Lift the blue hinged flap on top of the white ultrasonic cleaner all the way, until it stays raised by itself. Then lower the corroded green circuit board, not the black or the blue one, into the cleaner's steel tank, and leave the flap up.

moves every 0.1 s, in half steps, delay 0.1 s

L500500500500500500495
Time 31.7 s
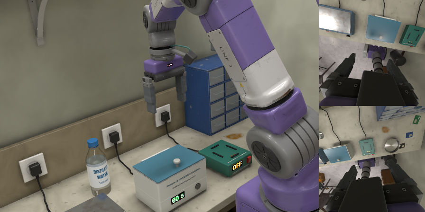C522 R552571550500600500577500564094e608516501 L500589472500600500577500564094e523507405

L501510504
L500528510502500501485
L502552518505500503500
L502574526506500507488
L503588532508500506500
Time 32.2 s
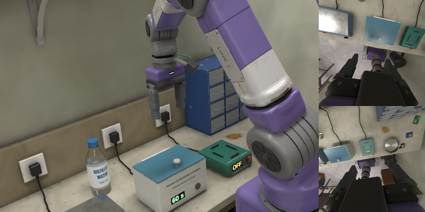C522 R552570550500600500577500564094e608516501 L501597475499600502577500564073e522508407

L506594535510500506489
L506598535510500508500
L504598536508500508492
L504592534508500506500
L505582528508500506497
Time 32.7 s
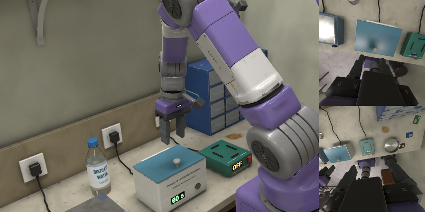C522 R552571550500600500577500564094e608516501 L502623484492599509577500564047e517514422

L503562522507500504500
L502540516505500503500
L500522510
hold
hold
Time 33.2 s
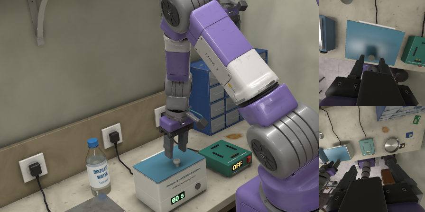C522 R552571550500600500577500564094e608516501 L503635489489599513577500564044e516519434

hold
L500504500
L499522502
L495538505
L496540507
L497532505
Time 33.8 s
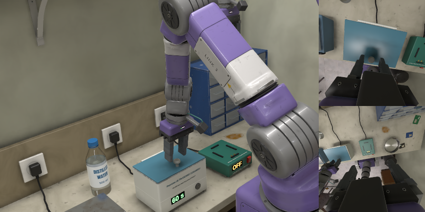C522 R552571550500600500577500564094e608516501 L502639489489599513577500564044e516522437

L499518502
hold
hold
L500500500500500502472
hold
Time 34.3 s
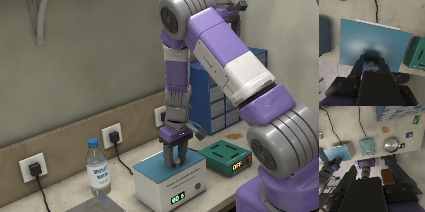C522 R552571550500600500577500564094e608516501 L502644490489599513577500564044e516524440

hold
hold
hold
hold
hold
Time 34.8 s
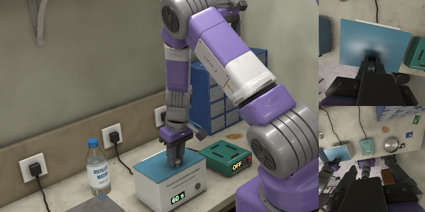C522 R552571550500600500577500564094e608516501 L502644490489598513577500564021e516524441

hold
L497480505500500498500
L492458510497500497500
L486442518497500497500
L477440526498500499500
L471442534498500499500
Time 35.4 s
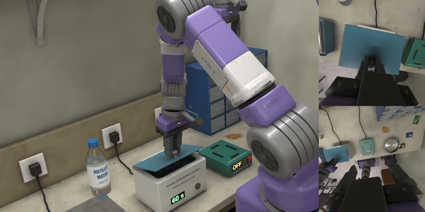C522 R552571550500600500577500564094e608516501 L500635493491599511577500564022e514522436

L467446541497500497500
L462456546497500497500
L459464551498500499500
L455474554498500499500
L454484556497500497500
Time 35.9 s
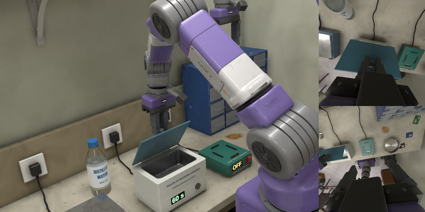C522 R552571550500600500577500564094e608516501 L490622504494600507577500564022e511525437

L452496557497500497500
L454504556498500499500
L463510544498500499500
L474512531
L487508515
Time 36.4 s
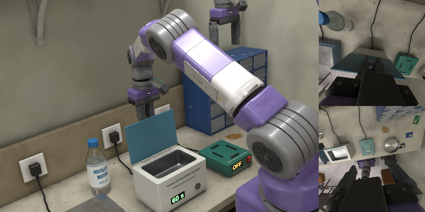C522 R552571550500600500577500564094e608516501 L479622517497600504577500564022e507538448

L495504505
hold
L499502502
L499502502500500500515
hold
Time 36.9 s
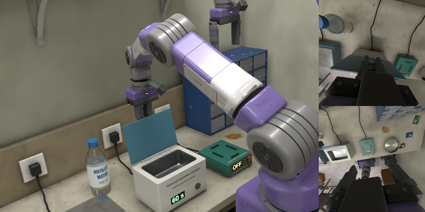C522 R552571550500600500577500564094e608516501 L479622518497600504577500564021e507541450

hold
hold
hold
hold
hold
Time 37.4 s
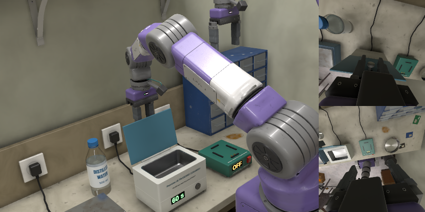C522 R552571550500600500577500564094e608516501 L478623518497600504577500564036e507541450

hold
R510510514502502501500 L500480500
R522524532505504503497 L501458498
R537540553510504506500 L503428495
R547550567512506507500 L503412487500500500508
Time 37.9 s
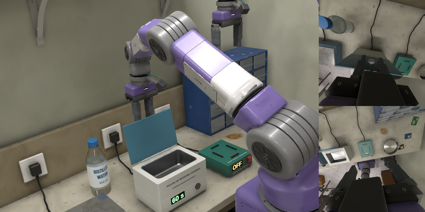C522 R555574554499600502578500562094e610516502 L478617518497600504577500564036e508539449

R553556576514508509500 L496416458
R554560580514508509500 L491436426498500499518
R554560580517508510495 L487454402
R554560582517508510492 L486464396497500497514e495448411
R556560581516508508500 L487466394
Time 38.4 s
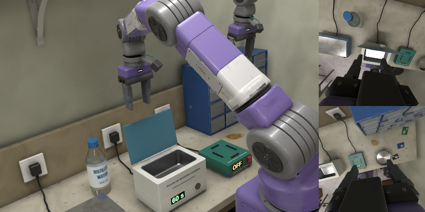C522 R569590575491598516582498557083e617518505 L477599501497600503577500564061e509526435

R554560582514508509500 L485468395498500499510
R554560582514508509500 L485468395498500499500
R554560582516508508495 L485468395497500497509
R554560582517506510500 L487468394497500497500
R554558582517506510500 L486468396498500499508
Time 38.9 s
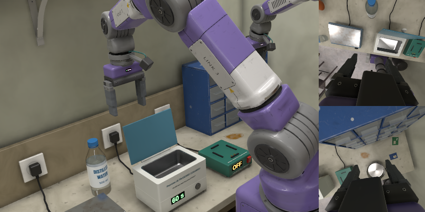C522 R584606596486594530586497550078e622525513 L472590473499600502577500564083e511514413

R556558581514508509500 L488470406498500499500
R554558582514508509495 L491474418
R554560582517508510500 L492482438498500499500
R554560582517508510500 L495488460498500499500
R554560582516508508500 L498494482
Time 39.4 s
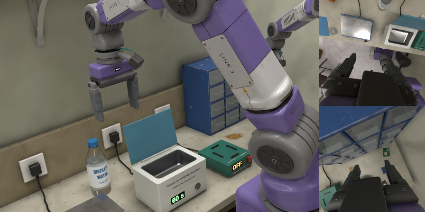C522 R599621617480588544590498544073e628539524 L469583452500600501577500563092e518509398

R552558582514508509496
R549554575514508509500
R544548566512506509500
R532534548510504506500
R520522530507504504500
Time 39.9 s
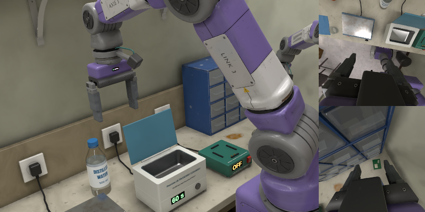C522 R613635636477580555592500538069e634563533 L469583451500600500577500564092e519509397

R506508515
hold
R500498502
hold
hold
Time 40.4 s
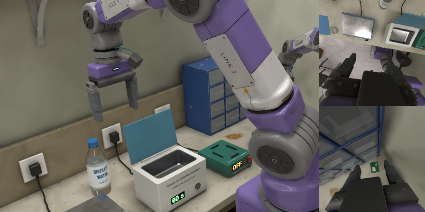C522 R615637639477579557593500537069e634570534 L469583451500600500577500563092e519509397

hold
R498508500e502508500 L500508498e500510500
R500520500e502520500 L500520500e500522500
R500536500e502534500 L500534500e500536500
R498544500e500542500 L500544500e498542500
R500554500e500550500 L500554500e498544500
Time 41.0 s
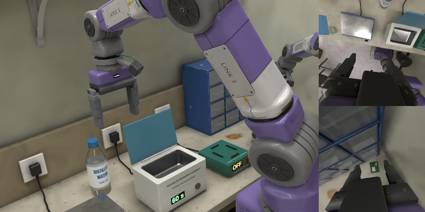C522 R615643639477579557593500537069e634574534 L469588451500600500577500564092e519513397

R500550500e500548500 L500552500e499544502
R500546500e500544500 L500544500e499544502
R500540500e500542500 L500540500e500542500
R500540500e500540500 L500540500e500542500
R500544500e500544500 L500544500e498542500
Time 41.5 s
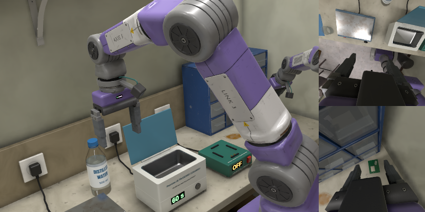C522 R615655639477579557593500537069e634586534 L469601451500600500577500564092e519524397

R498544500e500542500 L500542500e498542500
R500540500e500540500 L500540500e500542500
R500538500e500540500 L500540500e500542502
R500540500e500540500 L500540500e500542502
R500540500e500540500 L500538500e500542500
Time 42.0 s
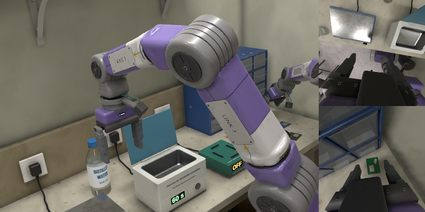C522 R615666639477579557593500537069e634597534 L469612451500600500577500564092e519536397

R500532500e500536500 L500532500e500542500
R500520500e500524500 L500520500e502532500
Re500510500
R500500500
hold
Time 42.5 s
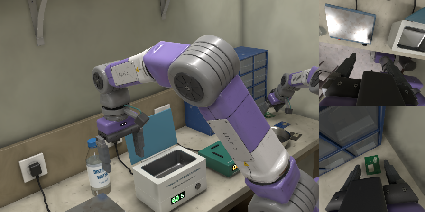C522 R615672639477579557593500537069e634605534 L469618451500600500577500563092e519544397

hold
hold
R499506502
R499512504
R497518505
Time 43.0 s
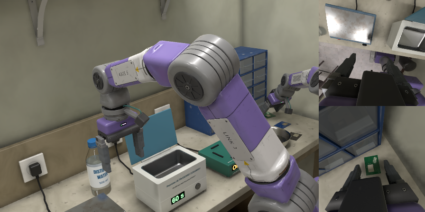C522 R615673639477579557593500537069e634605534 L469618451500600500577500564092e519544397

R497516505
R499514502500498500500
R499510504
hold
hold
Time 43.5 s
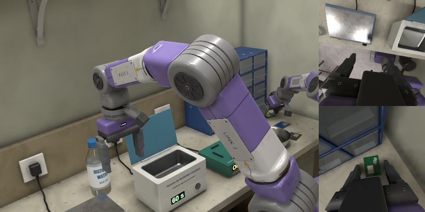C522 R614676640477579557593500537069e632610535 L469618451500600500577500564092e519544397

hold
R500506500500500500470
hold
hold
hold
hold
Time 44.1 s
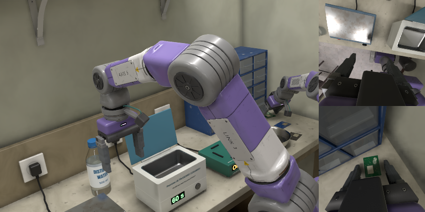C522 R614676640477579557593500537065e632610535 L469618451500600500577500564092e519544397

hold
hold
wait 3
R497488495
R495468487
R490436474
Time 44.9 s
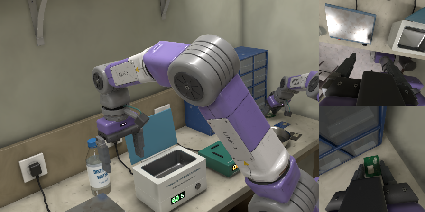C522 R614675640477579557593500537047e633609534 L469618451500600500577500564092e519544397

R480422459500498500500
R468424442498498499500
R454442427496496499500
R445460416496494499500
R440472413496494499500
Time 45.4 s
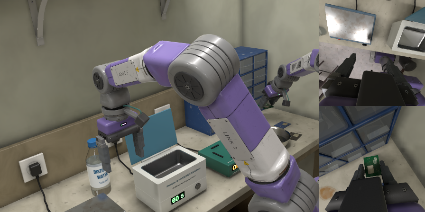C522 R607658628477579556592500539047e635582527 L469618451500600500577500564092e519544397

R438478412495494497500
R436478412
R436478412497494497500
R438478412495494497500
R438480412496494499500
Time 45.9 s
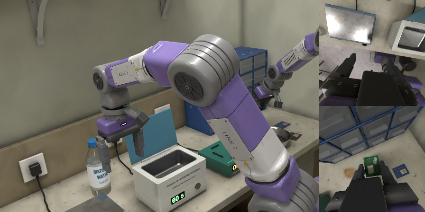C522 R590651604475581553590499543047e627562515 L469618451500600500577500564092e519544397

R438480412496494499500
R438480412495494497500
R436478412495494497500
R436478412497496497500
R438480412497496497500
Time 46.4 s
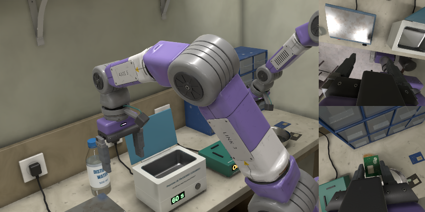C522 R573646581474583549588500548047e618550502 L469618451500600500577500564092e519544397

R436478412498494499500
R436478412496494499500
R436478412495494497500
R438480412495494497500
R438480410497494497500
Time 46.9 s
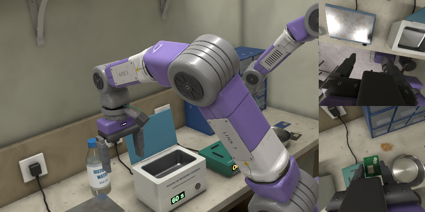C522 R557640558473585545585499552047e610543487 L469618451500600500577500564092e519544397

R436480412498494499500e488488458
R434480413496494499500
R435482415496494499500
R431484416498494499500
R427488417497496497500
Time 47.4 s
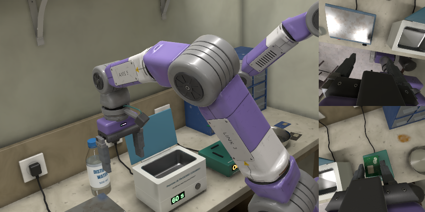C522 R539635535472587541582500557047e605540476 L469618451500600500577500564092e519544397

R422492422495496497500
R418494425496494499500
R417496427498494499500
R417498429498494499500
R415500430
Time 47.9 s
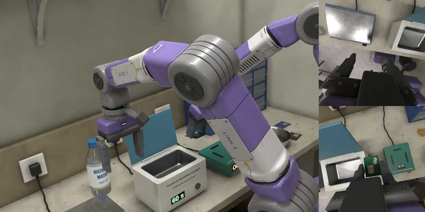C522 R518632515473589537580499560047e593542467 L469618451500600500577500564092e519544397

R416504433496496501500
R426514439498494499500
R441526452498496499500
R464532471
R485530489
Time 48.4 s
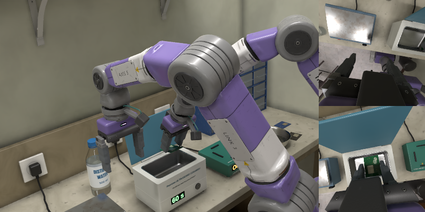C522 R498635498473590534578499563047e579548461 L469618451500600500577500564092e519544397

R498518499
L500500500
hold
hold
R500518500
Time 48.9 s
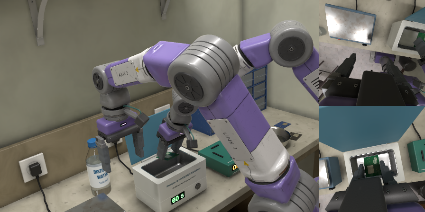C522 R496639497472590534578500563047e576550460 L469618451500600500577500564092e519544397

R500538500
R500556500
R500564500
R500558500
R500544500
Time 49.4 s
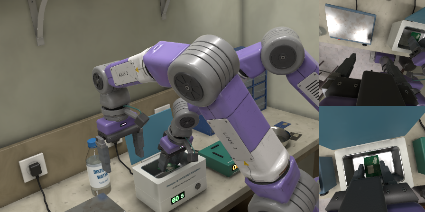C522 R496652497473590534578500563047e571554459 L469618451500600500577500564092e519544397

R500532500
R502526500
R500520500
R500514500
R500508500
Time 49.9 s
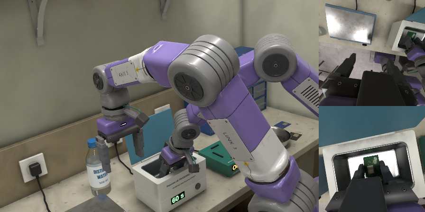C522 R496659497472590534578500563047e567558459 L469618451500600500577500564092e519544397

hold
hold
hold
R500500500500500500513
hold
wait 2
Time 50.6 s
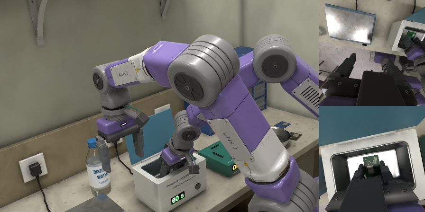C522 R496660497472590534578500563050e566558458 L469618451500600500577500564092e519544397

hold
hold
R500490500
R500474500
R501448498
R501424498
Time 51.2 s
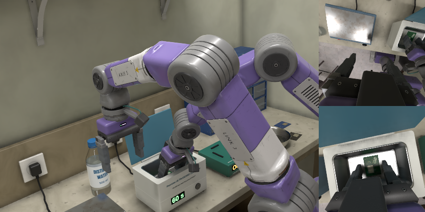C522 R496657497472590534578500563060e567557459 L469618451500600500577500564092e519544397

R507406496500498500507
R516400496
R528410495500500500526
R542428494
R546450495500500498523
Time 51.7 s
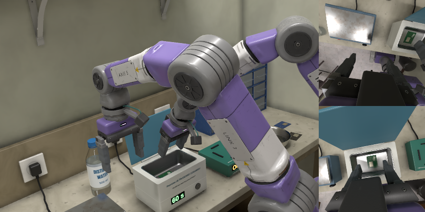C522 R500634496472590534577501564071e581547460 L469618451500600500577500564092e519544397

R536468498
R521484501
R508494500
hold
hold
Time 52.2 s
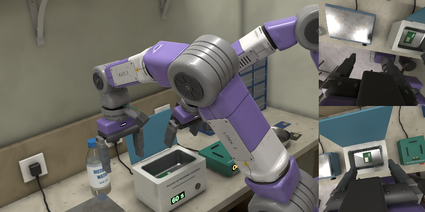C522 R507626495472590533577500564094e590542460 L469618451500600500577500564092e519544397

hold
hold
hold
hold
hold
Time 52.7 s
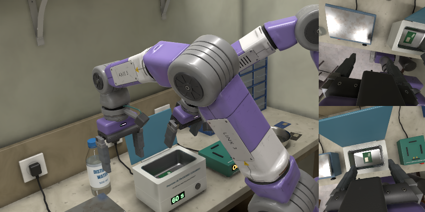C522 R507626495472590534577500564094e590542460 L469618451500600500577500564092e519544397

hold
hold
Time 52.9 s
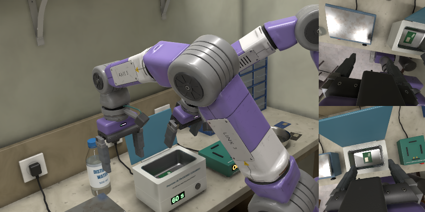C522 R507626495472590534577500564094e590542460 L469618451500600500577500564092e519544397

hold
hold
hold
hold
hold
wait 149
done
